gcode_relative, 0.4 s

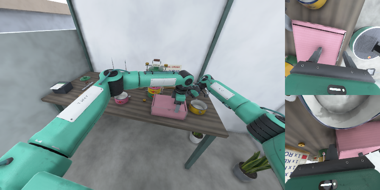R 791 -141 67, -3 64 -77, -100 -5 0, 0. L 646 -90 95, 1 1 -100, -100 -2 -1, 72. Base. Camera 142 19 536, 78 19 -60, 23 -97 0

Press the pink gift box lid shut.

T1 G91 G1 X3.9 Y-3.3 Z3.9 A0.0 B0.0 C0.0 S0.1
T2 G91 G1 X-1.1 Y0.5 Z8.6 A0.0 B0.0 C0.0 S72.0
